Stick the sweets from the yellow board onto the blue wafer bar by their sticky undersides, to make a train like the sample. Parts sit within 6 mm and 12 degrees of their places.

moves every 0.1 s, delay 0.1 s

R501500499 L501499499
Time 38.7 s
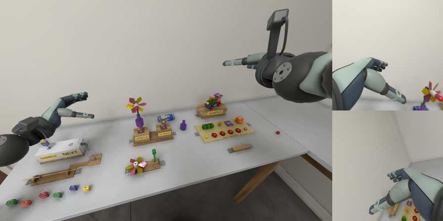C537 R554525341458524587590498544081t513490603i518589604m503590605r489590602e596521247 L433559335576526560550537422080t513510603i518411604m503411605r489410602e374583232 E500537

B498496506
B494486520
B488473538
B484463552
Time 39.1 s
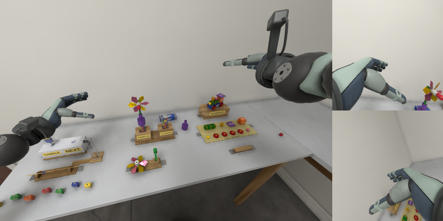C537 R554525341458525587590498544081t513490603i518589604m503590605r489590602e597521245 L433559335576525560550536421080t513510603i518411604m503411605r489410602e374583234 E500537

B483458559
B484460556
R498500502 B486467545
B491480528
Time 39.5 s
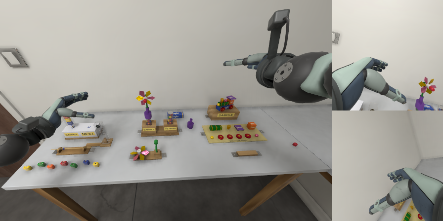C537 R554525341458524587590498544081t513490603i518589604m503590605r489590602e594521247 L433558335576526560550537422080t513510603i518411604m503411605r489410602e372583236 E500537

hold
hold
hold
hold
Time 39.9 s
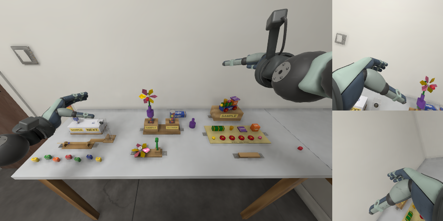C537 R554525341458524587590498544081t513490603i518589604m503590605r489590602e596520247 L433559335576526560550536422080t513510603i518411604m503411605r489410602e374583232 E500537

hold
hold
hold
hold
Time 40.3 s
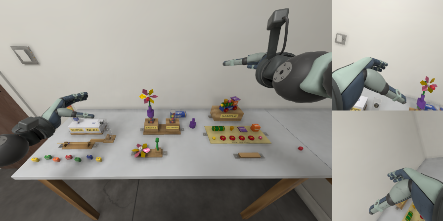C537 R554525341458524587590498544081t513490603i518589604m503590605r489590602e596521247 L433559335576526560550537422080t513510603i518411604m503411605r489410602e374583232 E500537

E499500
E486508
E461523
E435537
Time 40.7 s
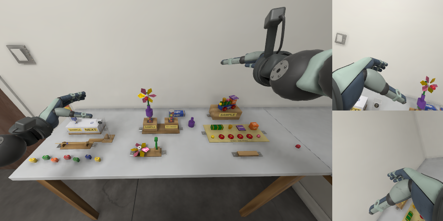C538 R551525342455524586589498547081t513490603i518589604m503590605r489590602e596520249 L430558333574526562552537423080t513510603i518411604m503411605r489410602e374583229 E498538

E424543
E436536
hold
hold
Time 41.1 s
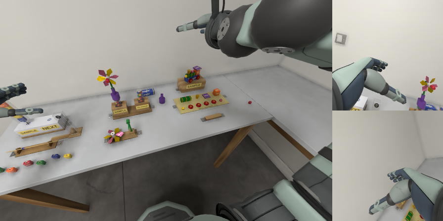C547 R516521353433524570572498569081t513490603i518589604m503590605r489590602e585517277 L403555311554526580572537441080t513510603i518411604m503411605r489410602e379579195 E482547

hold
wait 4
Rm500499500
Ri498500500m500487500r500493501
Ri497500500m500460488r500468497
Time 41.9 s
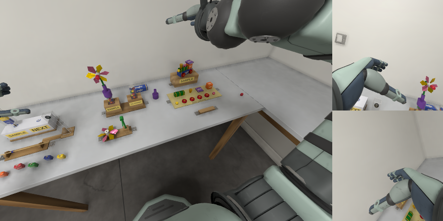C548 R512521354430524568569498572081t513490603i518589604m503589605r489590602e584516280 L400554307551526582574537443080t513510603i518411604m503411605r489410602e380579190 E480548

Ri496500500m501454471r501447475
Ri497500500m502465461r502455458
Rm502485470r501478462
hold
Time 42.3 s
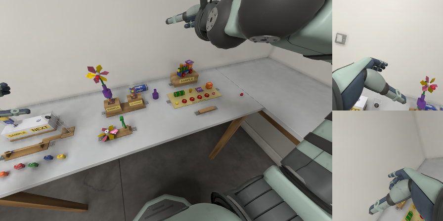C548 R512521354430524568569498572063t513490603i514589604m504541578r491537579e584516280 L400554307551526582574537443080t513510603i518411604m503411605r489410602e380579190 E480548

Rm500499495r501499493
Rm500500498r501500495
R499504502500498499500t500503501i500497501
R494513507499495497500t500507501i500494501
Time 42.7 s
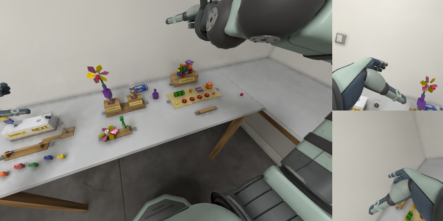C548 R512521354430524568569498572061t513489603i513589604m505537563r492533558e584516280 L400554307551526582574537443080t513510603i518411604m503411605r489410602e380579190 E480548

R489525515499490494500t500510501i500491501
R483534521498487492500t500511500i500490500e508524530
R481539524498485490500t500510500i500490500e507528534
R480540525498484490500t500510500i500490500
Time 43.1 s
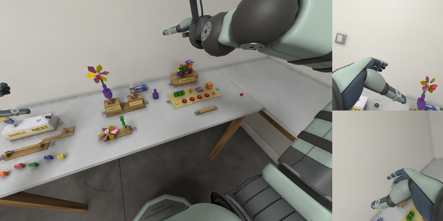C548 R506530359425531558559494580046t513500605i513579605m505537562r492533556e586522288 L400554307551526582574537443080t513510603i518411604m503411605r489410602e380579191 E480548

R480539524498484490500t500506500
R479540523498484490500t500502500i500499500
R478540524498483490500t500505500i500495500m500500499r500500499
R478541525497483490500t500499500i500498500m500499500r499500500
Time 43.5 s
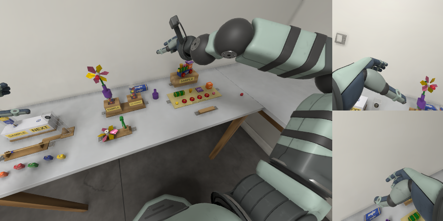C548 R497548369419545538538490592033t513508604i513570605m505537562r492533556e586531298 L400554307551526582574537443080t513510603i518411604m503411605r489410602e380579190 E480548

R479541525498484490500t500502500m500500501
R478541524498484490500t500505500i500495500m500500499r500501500
R477540524498484490500t500502500i499500500m500501500
R477540524498484490500
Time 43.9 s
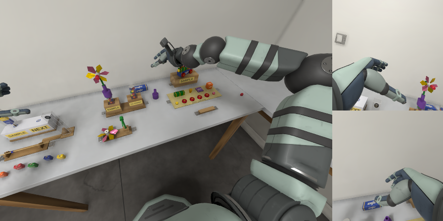C548 R487567379420558517513490599028t513511605i513567605m505537562r491534555e580538307 L400554307551526582574537443080t513510603i518411604m503411605r489410602e380579190 E480548

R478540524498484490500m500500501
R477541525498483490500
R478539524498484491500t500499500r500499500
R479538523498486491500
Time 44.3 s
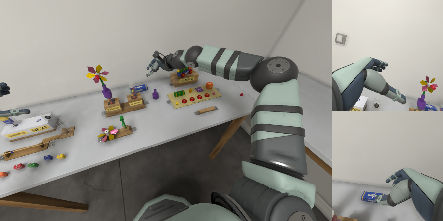C548 R477585389428570496487493599028t513512605i512567605m505537563r492534555e565544316 L400554307551526582574537443080t513510603i518411604m503411605r489410602e380579190 E480548

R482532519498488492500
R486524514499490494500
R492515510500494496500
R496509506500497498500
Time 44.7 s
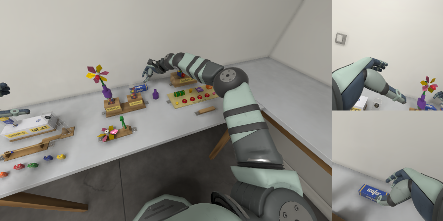C548 R470599397439577481468499595029t513511605i512567605m505537563r492533555e546554322 L400554307551526582574536443080t513510603i518411604m503411605r489410602e380579190 E480548

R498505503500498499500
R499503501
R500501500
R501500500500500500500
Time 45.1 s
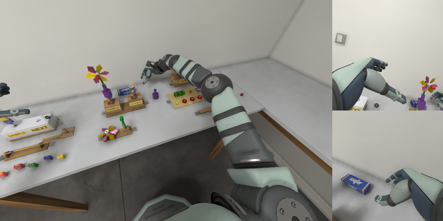C548 R468603399442579478464500593029t513511605i512567605m505537563r492533555e540559322 L400554307551526582574537443080t513510603i518411604m503411605r489410602e380579190 E480548

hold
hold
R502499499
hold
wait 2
